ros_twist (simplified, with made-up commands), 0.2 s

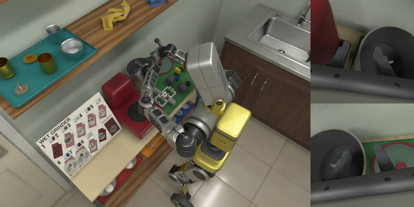R 639 -303 177, 76 4 -65, 6 -100 0, 49. L 628 -108 179, 77 4 -64, 6 -100 0, 50. Base. Camera -103 670 1348, 33 -47 -82, -81 -58 0

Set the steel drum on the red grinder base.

right_twist: {linear: {x: 0.022, y: 0.004, z: -0.081}, angular: {x: 0.00, y: 0.00, z: 0.00}}
right_gripper: {position: 0.049}
left_twist: {linear: {x: 0.016, y: 0.000, z: -0.086}, angular: {x: 0.00, y: 0.00, z: 0.00}}
left_gripper: {position: 0.050}
cmd_vel: {linear: {x: 0.000, y: 0.000}, angular: {z: 0.00}}
